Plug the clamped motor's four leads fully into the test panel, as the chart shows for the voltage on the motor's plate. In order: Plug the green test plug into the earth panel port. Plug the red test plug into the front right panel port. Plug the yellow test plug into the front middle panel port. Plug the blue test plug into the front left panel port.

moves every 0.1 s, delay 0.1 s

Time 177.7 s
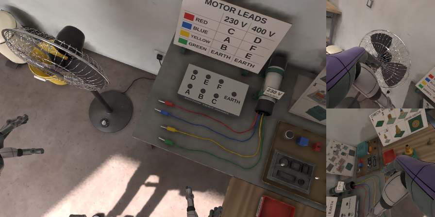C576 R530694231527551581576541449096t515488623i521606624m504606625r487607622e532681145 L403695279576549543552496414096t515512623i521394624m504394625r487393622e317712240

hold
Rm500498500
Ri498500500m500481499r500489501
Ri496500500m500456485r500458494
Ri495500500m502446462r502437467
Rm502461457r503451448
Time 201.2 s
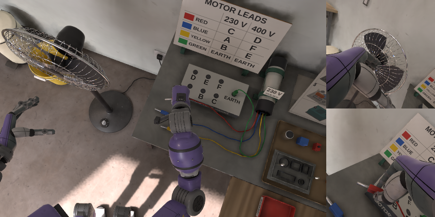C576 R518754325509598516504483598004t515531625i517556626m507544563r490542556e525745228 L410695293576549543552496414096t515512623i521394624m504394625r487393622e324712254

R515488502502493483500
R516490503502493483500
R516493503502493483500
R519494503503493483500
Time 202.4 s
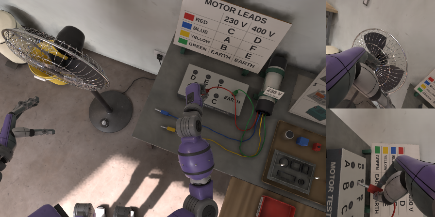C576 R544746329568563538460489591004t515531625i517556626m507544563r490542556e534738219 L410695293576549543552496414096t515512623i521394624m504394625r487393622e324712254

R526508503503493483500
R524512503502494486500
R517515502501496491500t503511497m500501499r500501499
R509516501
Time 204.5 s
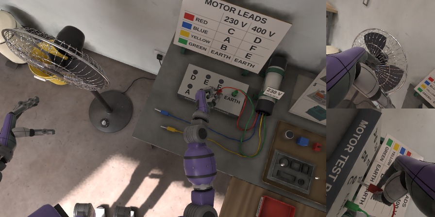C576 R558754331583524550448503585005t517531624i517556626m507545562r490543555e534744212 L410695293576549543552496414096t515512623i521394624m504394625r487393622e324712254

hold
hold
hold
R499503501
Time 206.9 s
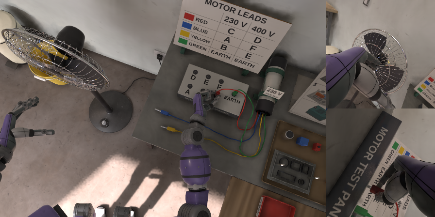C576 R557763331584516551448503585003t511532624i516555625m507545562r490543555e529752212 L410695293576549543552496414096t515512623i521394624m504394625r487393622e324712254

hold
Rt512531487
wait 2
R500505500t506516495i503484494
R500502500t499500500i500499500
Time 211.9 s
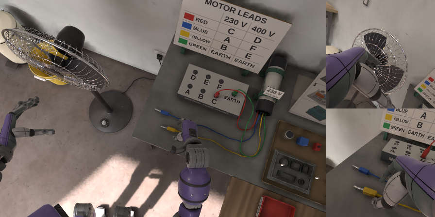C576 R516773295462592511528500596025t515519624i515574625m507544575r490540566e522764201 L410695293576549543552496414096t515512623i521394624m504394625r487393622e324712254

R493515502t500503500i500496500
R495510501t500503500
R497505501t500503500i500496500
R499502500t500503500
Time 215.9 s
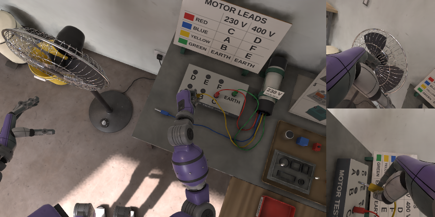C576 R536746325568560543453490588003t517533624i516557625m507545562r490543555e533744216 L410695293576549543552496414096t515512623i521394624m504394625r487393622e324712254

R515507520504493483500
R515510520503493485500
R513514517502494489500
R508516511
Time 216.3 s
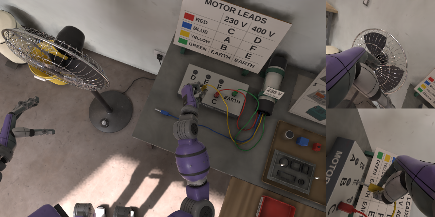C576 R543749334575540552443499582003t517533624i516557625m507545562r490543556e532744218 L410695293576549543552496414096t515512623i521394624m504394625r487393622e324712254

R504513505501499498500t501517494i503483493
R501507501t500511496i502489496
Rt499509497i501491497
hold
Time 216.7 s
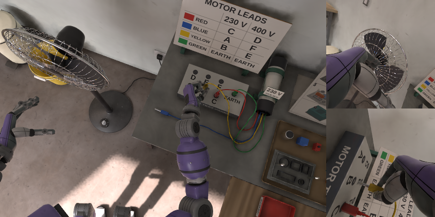C576 R544754336575537554442500581004t517532624i516557625m507545562r490543555e531745218 L410695293576549543552496414096t515512623i521394624m504394625r487393622e324712254

R500500500
Rt500510498
R500501500
R501504500
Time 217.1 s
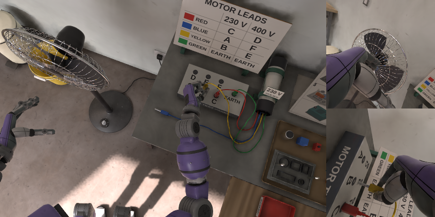C576 R544754336575537554442500581004t516532625i516557625m507545562r490543556e531745218 L410695293576549543552496414096t515512623i521394624m504394625r487393622e324712254

R501507500
R501507500
R500507500
R499507500
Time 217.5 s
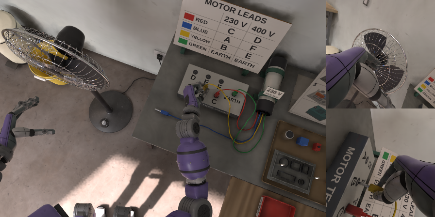C576 R545756336575538554442500581004t516532625i516557625m507545562r490543555e530746218 L410695293576549543552496414096t515512623i521394624m504394625r487393622e324712254

R499506500
hold
hold
hold
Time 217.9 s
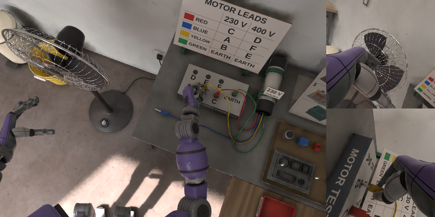C576 R544758336575537554441500581004t516532625i516557625m507545562r490543555e530747218 L410695293576549543552496414096t515512623i521394624m504394625r487393622e324712254

R500502500t501513496i502488496
R500504500t501514495i502487495
R500506500t501515495i502486495
R500508500
R500510500t502517494i503482493
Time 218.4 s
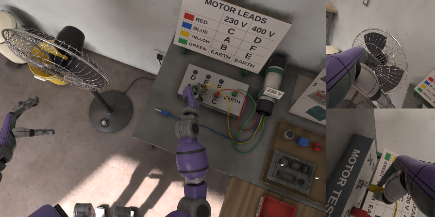C576 R544759336575537554441500581003t515533624i516558625m507545562r490543556e529748218 L410695293576549543552496414096t515512623i521394624m504394625r487393622e324712254

R500512500t503520493i504479491
R500513500t504523492i505476490
R500516500t505526490i505474488
R501516500t508529488i506471486
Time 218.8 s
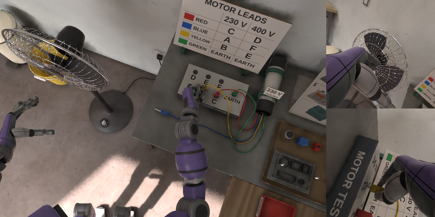C576 R544762336575536555441499581003t512533624i516557625m507545562r490543555e528750217 L410695293576549543552496414096t515512623i521394624m504394625r487393622e324712254

R501516500t509530487i506470485
R501509500
Ri506471485
hold
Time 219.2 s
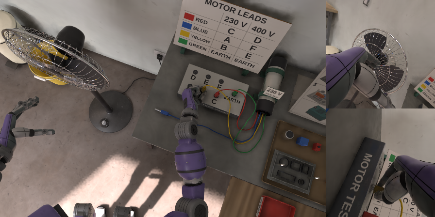C576 R544766336575537555441500581002t515534624i516556625m507545562r490543556e527751217 L410695293576549543552496414096t515512623i521394624m504394625r487393622e324712254

R500503500
hold
hold
R500505500
R500507500
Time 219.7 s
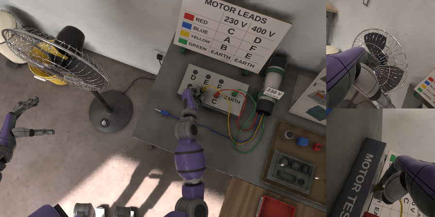C576 R544766336575537554441500581002t515533624i516557625m507545562r490543555e527751217 L410695293576549543552496414096t515512623i521394624m504394625r487393622e324712254

R500508500
R501510500
R501510500
hold
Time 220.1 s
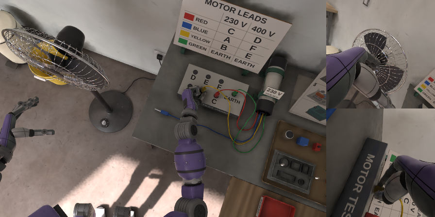C576 R544767336575536555441499581002t514534624i516557625m507545562r490543556e527751217 L410695293576549543552496414096t515512623i521394624m504394625r487393622e324712254

R500509500498501501500
hold
Rt509530487i506471485
R501508500t508526490i505475488
R501506500t503511497i502489496
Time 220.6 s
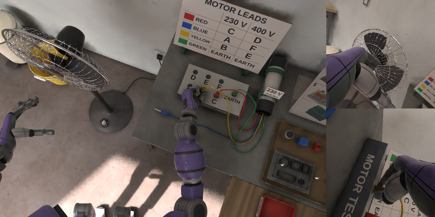C576 R544767336576537554442499581002t514533624i516557625m507545562r490543555e527752217 L410695293576549543552496414096t515512623i521394624m504394625r487393622e324712254

R501502500t499500500i500501500
R501501500t500499500
Rt500498500i500501500
Rt501498500i500501500
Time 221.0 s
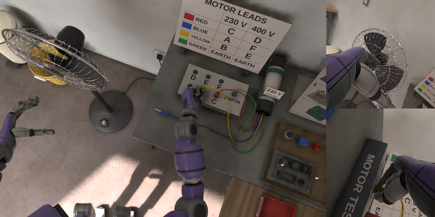C576 R544767336575538554442500582006t513532624i516559626m507545562r490543555e527751217 L410696293576549543552496414096t515512623i521394624m504394625r487393622e324712254

R499499500t501496499i500504499m500500501r500500501
R494495496t501492500i499511499m500500502r500498505
R487491491t501487500i499515499m500499507r500499505
R484490488500502504500t501489500i500513500m500497506r500499505
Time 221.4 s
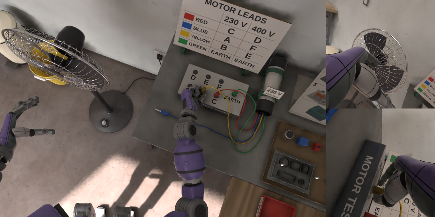C576 R542765334575538554442500581019t514523624i515570625m507544565r490541560e528751216 L410695293576549543552496414096t515512623i521394624m504394625r487393622e324712254

R484491488499504509500m499499508r500499505
R486493490498506513500r500499505
R488494492498508516500m500501504
R489494493498508517500
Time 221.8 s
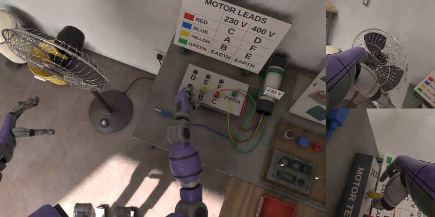C576 R536763329572550548449493585029t515517624i515577625m506543573r490540565e527752215 L410695293576549543552496414096t515512623i521394624m504394625r487393622e324712254

R491494494498508516500m500500501
R491495494498508516500
R491496494498508516500
R492497494498507516500
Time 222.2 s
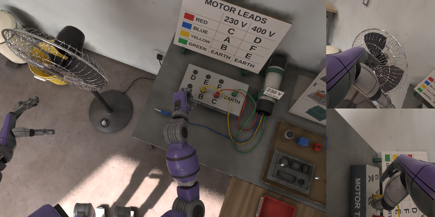C576 R531761326562568538462484591029t515516624i516577625m506543574r490540566e525754217 L410695293576549543552496414096t515512623i521394624m504394625r487393622e324712254

R492497494498507517500
R493497494498508517500
R493497494498508516500
R492498493498508516500
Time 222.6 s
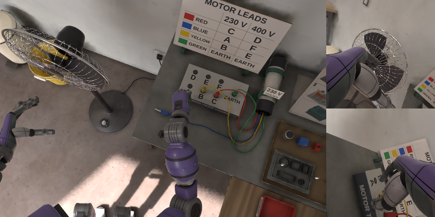C576 R527760323545585529480478595029t515516624i516577625m506543574r490540566e522755220 L410695293576549543552496414096t515512623i521394624m504394625r487393622e324712254

R493499493498508516500
R493499494497508516500
R493499494497508517500
R493499494498508517500
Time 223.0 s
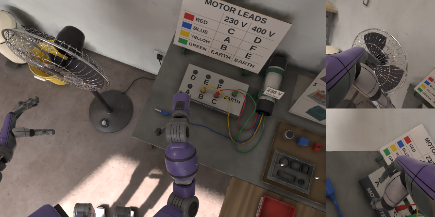C576 R523760320528593522495478597029t515516624i516577625m506543574r490540566e520756221 L410695293576549543552496414096t515512623i521394624m504394625r487393622e324712254

R493500494498508516500
R493500493498508516500
R493500493498508516500
R493502493498507516500
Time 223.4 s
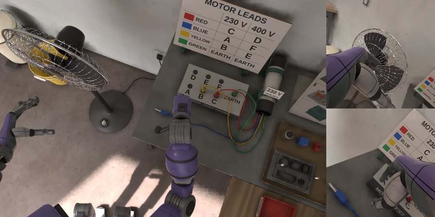C576 R519760317506598518512481597029t515516624i516577625m506543574r490540566e518758223 L410695293576549543552496414096t515512623i521394624m504394625r487393622e324712254

R493503493498507517500
R493504493498508516500
R494506493498508516500
R494509493498507516500
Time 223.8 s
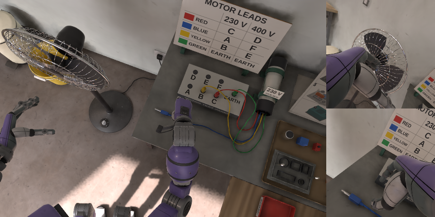C576 R515761314483597516528489595029t515516624i516577625m506543574r490540566e515761222 L410695293576549543552496414096t515512623i521394624m504394625r487393622e324712254

R495511494498507516500
R497514496498507513500
R499516498498505509500
R499511499499502505500
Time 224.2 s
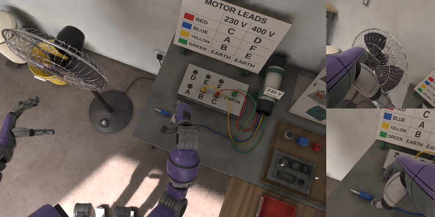C576 R512767312464592517539499592029t515516624i516577625m506543574r490540566e511765220 L410695293576549543552496414096t515512623i521394624m504394625r487393622e324712254

hold
hold
R496508502t500501500i499499500
R491517504t500505500i499496500
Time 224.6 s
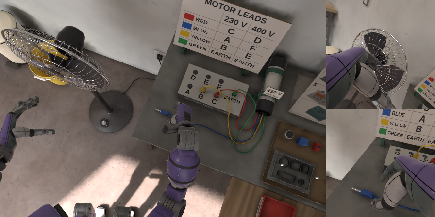C576 R512769312461591517540500592029t515516624i515577625m506543574r490540566e510766219 L410695293576549543552496414096t515512623i521394624m504394625r487393622e324712254

R489521505
R490520505i500496500
R493515503t500503500i500496500
R494510502t500503500i500496500
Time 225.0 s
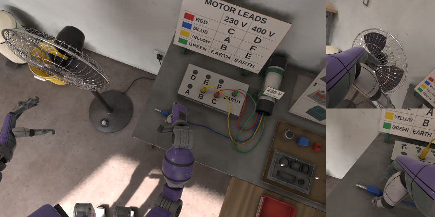C576 R507778314461591516540500592022t515521624i515572625m506543574r490540566e506770218 L410695293576549543552496414096t515512623i521394624m504394625r487393622e324712254

R497505501t500503500i500496500
Rt500503500i500496500
Rt500503500i500496500
Rt500503500i500496500
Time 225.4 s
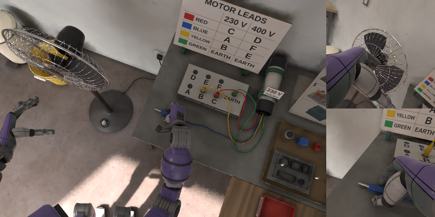C576 R506779314461591517540500592017t515523624i515568625m506543574r490540566e505770218 L410695293576549543552496414096t515512623i521394624m504394625r487393622e324712254

Rt500504500i500496500
Ri500496500
Rt499504500i500495500
Rt499504500i500495500
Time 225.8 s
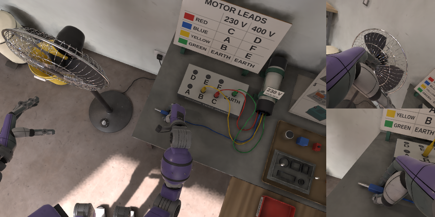C576 R507779314461591517540500592012t516527624i515564625m506543574r490540566e505770218 L410695293576549543552496414096t515512623i521394624m504394625r487393622e324712254

Rt499504500i500495500
Rt500505500i501495500
Ri501495500
Rt499505500i501494500
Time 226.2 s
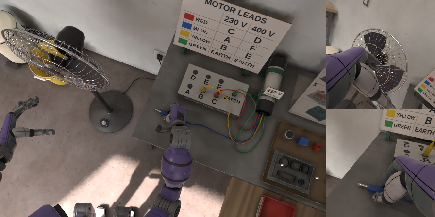C576 R507779314461591517540500592006t516530625i516559626m506543574r490540566e506770218 L410695293576549543552496414096t515512623i521394624m504394625r487393622e324712254

R500500500t499504499i500497499
R500493501500499498500t500512497i501490496m500500498r500500499
R501484502501497495500t501519493i503482492m500500497r500500497
R501477503502495491500t501514496i502487495m500500497
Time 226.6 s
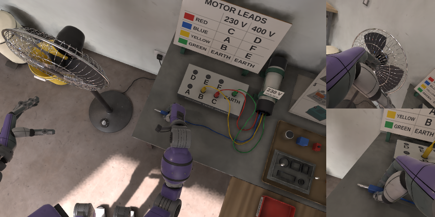C576 R507777314463592516539499592004t515531625i516557626m506543573r490540565e506770218 L410696293576549543552496414096t515512623i521394624m504394625r487393622e324712254

R500476503502493487500t501509497i502491497m500500497r500500497
R500478502502493484500m500500497r500500497
R499479502502493484500m500500497
R499480503502492484500m500500497r500500497
